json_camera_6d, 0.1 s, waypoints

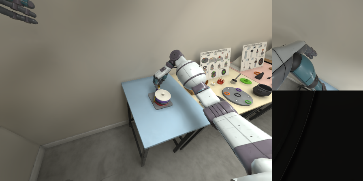R 187 -43 833, 0 72 70, -96 19 -20, 0, tips 6 46 153, 36 78 155, 8 55 87. L -384 -286 360, 73 -2 68, 66 25 -71, 119, tips 21 14 152, 30 -130 154, 6 -130 154. Base. Camera 1516, 0 -72 -70
{"right": {"position": [0.187, -0.043, 0.833], "rotation": [0.276, 0.669, -0.690, -0.961, 0.194, -0.196], "gripper": 0.000, "thumb": [0.006, 0.046, 0.153], "index": [0.036, 0.078, 0.155], "middle": [0.008, 0.055, 0.087]}, "left": {"position": [-0.384, -0.286, 0.360], "rotation": [0.153, -0.969, -0.194, 0.664, 0.246, -0.706], "gripper": 0.119, "thumb": [0.021, 0.014, 0.152], "index": [0.030, -0.130, 0.154], "middle": [0.006, -0.130, 0.154]}, "base": [0.000, 0.000, 0.000]}

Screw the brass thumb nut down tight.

{"right": {"position": [0.186, -0.044, 0.833], "rotation": [0.271, 0.679, -0.682, -0.962, 0.190, -0.194], "gripper": 0.000, "thumb": [0.024, 0.051, 0.150], "index": [0.025, 0.071, 0.152], "middle": [0.008, 0.055, 0.087]}, "left": {"position": [-0.384, -0.286, 0.362], "rotation": [0.153, -0.968, -0.196, 0.664, 0.248, -0.705], "gripper": 0.119, "thumb": [0.021, 0.013, 0.152], "index": [0.030, -0.130, 0.154], "middle": [0.006, -0.130, 0.154]}, "base": [0.000, 0.000, 0.001]}
